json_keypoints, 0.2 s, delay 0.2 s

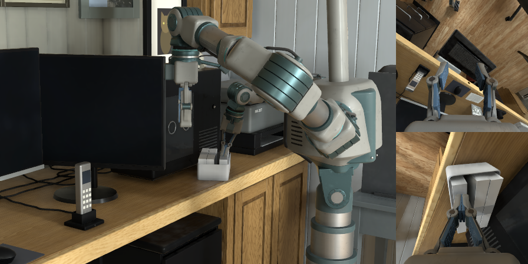R 340 -444 919, 23 -12 -97, 97 5 23, 0. L 382 303 1161, 0 0 -100, -21 98 0, 50. Base. Camera 195 1702 1405, 11 -98 -19, -99 -11 1
{"right": {"points": [312.2, -429.3, 1034.8, 330.1, -444.6, 916.7, 349.5, -443.7, 921.2]}, "left": {"points": [381.4, 302.6, 1281.0, 374.4, 337.2, 1161.0, 389.4, 268.4, 1160.9]}, "base": [0.0, 0.0, 0.000]}

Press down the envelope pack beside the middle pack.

{"right": {"points": [311.3, -429.3, 1022.2, 329.2, -444.4, 904.0, 348.7, -443.3, 908.6]}, "left": {"points": [382.1, 303.0, 1280.6, 375.0, 337.6, 1160.7, 390.0, 268.7, 1160.6]}, "base": [-0.1, 0.1, 0.000]}
